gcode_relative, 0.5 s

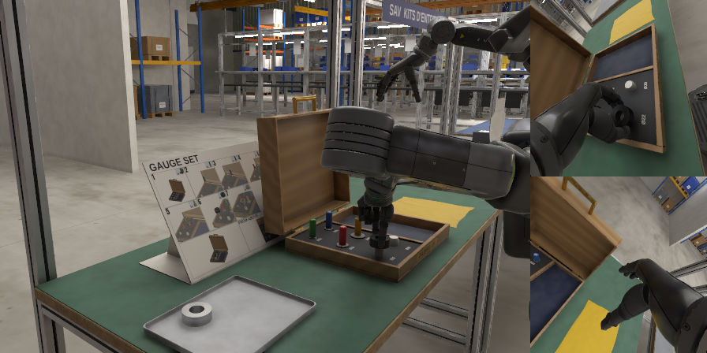R 436 -333 389, 0 0 -100, 100 0 0, 96, tips 15 -12 123, 21 106 124, 4 106 125, -13 107 122, -28 104 102. L 350 56 79, 0 1 -100, -40 92 1, 41, tips 15 -18 124, 24 -73 125, 7 -74 126, -10 -43 56, -22 -42 51. Base. Camera 44 1071 473, 51 -83 -23, -85 -53 0

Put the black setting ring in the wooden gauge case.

T1 G91 G1 X0.1 Y-0.3 Z-0.1
T2 G91 G1 X-0.1 Y-0.3 Z-23.1 A0.0 B0.0 C0.0 S25.3
